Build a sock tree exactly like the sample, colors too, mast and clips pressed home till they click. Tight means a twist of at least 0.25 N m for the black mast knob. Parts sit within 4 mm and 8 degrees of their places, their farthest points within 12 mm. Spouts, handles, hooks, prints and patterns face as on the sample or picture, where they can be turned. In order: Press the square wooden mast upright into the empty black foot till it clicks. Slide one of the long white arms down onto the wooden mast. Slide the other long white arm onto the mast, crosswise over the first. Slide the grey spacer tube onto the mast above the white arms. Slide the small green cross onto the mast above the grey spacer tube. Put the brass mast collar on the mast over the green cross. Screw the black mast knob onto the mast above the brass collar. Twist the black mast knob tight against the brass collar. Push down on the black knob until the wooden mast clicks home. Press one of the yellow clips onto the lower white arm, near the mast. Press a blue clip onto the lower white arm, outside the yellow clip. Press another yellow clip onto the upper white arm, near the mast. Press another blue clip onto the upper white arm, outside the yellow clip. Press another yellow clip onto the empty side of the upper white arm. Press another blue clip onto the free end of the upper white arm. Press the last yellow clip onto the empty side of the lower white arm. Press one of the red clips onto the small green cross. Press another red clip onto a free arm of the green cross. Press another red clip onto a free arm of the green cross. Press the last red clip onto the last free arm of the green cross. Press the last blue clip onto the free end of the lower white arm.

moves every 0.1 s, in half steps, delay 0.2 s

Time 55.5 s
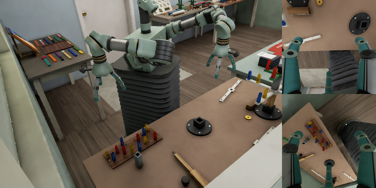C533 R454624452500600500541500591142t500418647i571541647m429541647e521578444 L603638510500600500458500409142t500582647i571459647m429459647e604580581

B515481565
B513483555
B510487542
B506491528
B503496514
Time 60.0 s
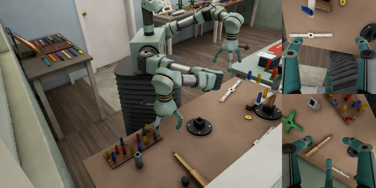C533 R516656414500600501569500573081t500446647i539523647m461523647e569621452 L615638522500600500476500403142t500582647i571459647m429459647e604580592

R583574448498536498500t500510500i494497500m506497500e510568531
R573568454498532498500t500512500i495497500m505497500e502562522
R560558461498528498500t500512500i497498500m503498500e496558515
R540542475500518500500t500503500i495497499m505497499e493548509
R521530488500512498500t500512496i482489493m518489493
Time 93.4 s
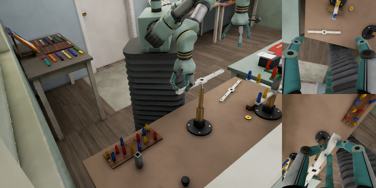C533 R538626448500600500444500583033t500486646i525515646m476516646e574525490 L631609539500600500480500402142t500582647i571459647m429459647e616550608

hold
hold
hold
hold
R500498500
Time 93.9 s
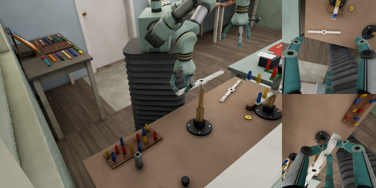C533 R538627448500600500444500583033t500486646i525515646m476516646e574525490 L631609539500600500480500402142t500582647i571459647m429459647e616550608

R500498500
hold
R498498502
hold
hold
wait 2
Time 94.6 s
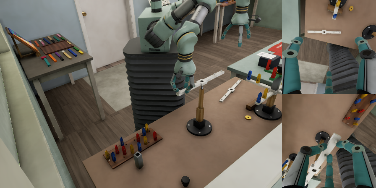C533 R538627448500600500444500583033t500486646i525515646m476516646e574526490 L631609539500600500480500402142t500582647i571459647m429459647e616550608

hold
hold
hold
R496496504
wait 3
R498498502504502500500
R498502502508502501500
R498506500510504501500
R498508500510504501500
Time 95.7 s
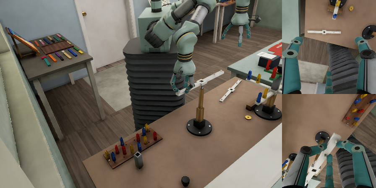C533 R538627448500600501445499583033t500486646i525515646m476516646e574526489 L631609539500600500480500402142t500582647i571459647m429459647e616550608

R500506500
R498506504504500500500
R498510504502500500500
R498516504
R498522502
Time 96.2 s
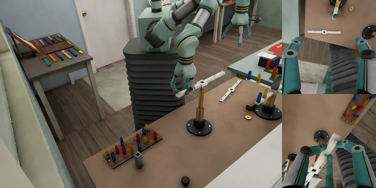C533 R538629448499600506446494584033t500486646i525515646m476516646e575528486 L631609539500600500480500402142t500582647i571459647m429459647e616550608

R498524502
R498522502
R498518502
R498516502
R498514504
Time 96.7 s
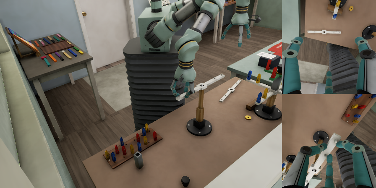C533 R538634448499600507446493584033t500486646i525515646m476516646e576531483 L631609539500600500480500402142t500582647i571459647m429459647e616550608

R496510504
hold
hold
R498496502
hold
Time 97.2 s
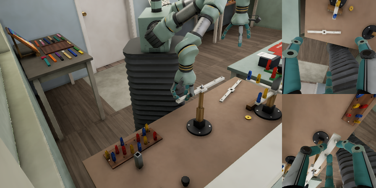C533 R538638448499600507446493584033t500486646i525515646m475516646e576533481 L631609539500600500480500402142t500582647i571459647m429459647e616550608

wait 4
R496518502
R496542504e507528473
R496570504e509550457
R498584502e513564450
R496590502500502498500e515574450
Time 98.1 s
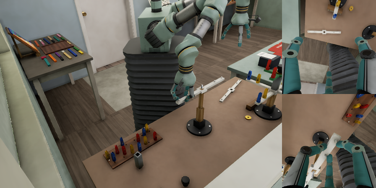C533 R538641448499600507446493584033t500486646i525515646m475516646e577535479 L631609539500600500480500402142t500582647i571459647m429459647e616550608

R496586504e513574456
R496574504e514566466
R496558504e509556475
R496540502e508540483
R498526502e507528491
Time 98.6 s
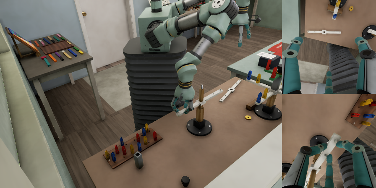C533 R538660448499600507447493585033t500486646i525515646m475516646e579550469 L631609539500600500480500402142t500582647i571459647m429459647e616550608

R498512502500500500500e506514497
Re504506502
hold
hold
Rt500485499i508505500m492505500
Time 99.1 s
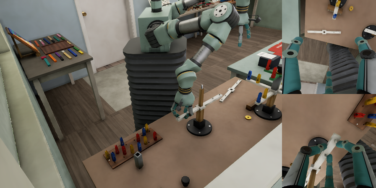C533 R538666448499600507447494585033t500486646i525515646m475516646e580555466 L631609539500600500480500402142t500582647i571459647m429459647e616550608

Rt500490496i512507499m488507499
Rt500490496i512508499m488507499
Rt500490500i506504500m494503500
Rt500495503i498499501m502498501
Rt500498504i495497501m504496501
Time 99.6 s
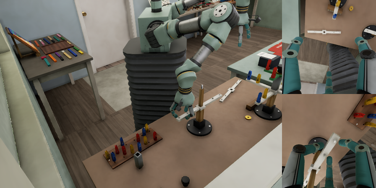C533 R538666448499600507447493585053t500476643i534520646m466521646e580555466 L631609539500600500480500402142t500582647i571459647m429459647e616550608

hold
Ri497498500m503498500
Rt500501500
hold
hold
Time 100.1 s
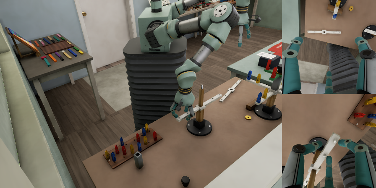C533 R538666448499600507447494585051t500471647i531519646m469518646e580555466 L631609539500600500480500402142t500582647i571459647m429459647e616550608

Re517518512
Re537546526
Re555574540
R498498502e562588547
Re556600548
Re548604547
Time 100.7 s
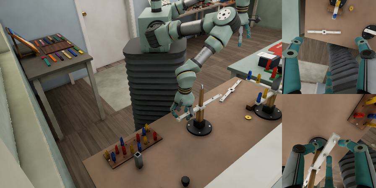C533 R538666448499600507447493585051t500472646i531518646m469518646e587565472 L631609539500600500480500402142t500582647i571459647m429459647e616550608

Re537604542
Re531604543
Re523602540
Re514608539
Re506604534
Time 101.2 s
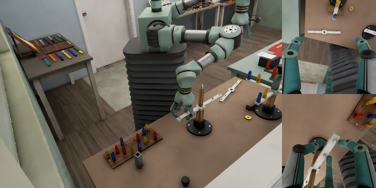C533 R538666448499600507447493585051t500472646i531518646m469518646e593582478 L631609539500600500480500402142t500582647i571459647m429459647e616550608

Re500602532
Re493600529
Re487600528
Re483592524
R498488502t500495500i498498500m502498500e486568518
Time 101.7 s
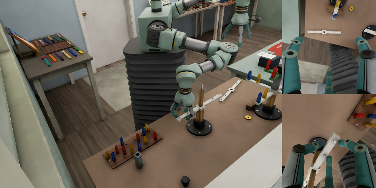C533 R538666448499600507447493585051t500472646i531518646m469518646e594604485 L631609539500600500480500402142t500582647i571459647m429459647e616550608

R500464502e500504502
R500434504
R505412506500502500500t500499500
R507404509500504500500
R514402515498506500500
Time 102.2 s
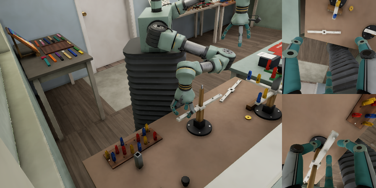C533 R538659448499600507447494585051t500467647i529517646m471517646e593612486 L631609539500600500480500402142t500582647i571459647m429459647e616550608

R520404520498506500500
R531410525496504500500
R537416528496504500500
R544426531496504498500
R548432537496506498500
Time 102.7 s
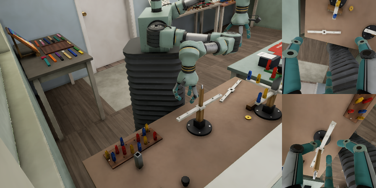C533 R543638452499600505451495587050t500467647i529517646m471516646e598589491 L631609539500600500480500402142t500582647i571459647m429459647e616550608

R557440542e522470588
R566444547496506500500e519492598
R574452552496504500500
R583458557496506498500
R592462564498506498500
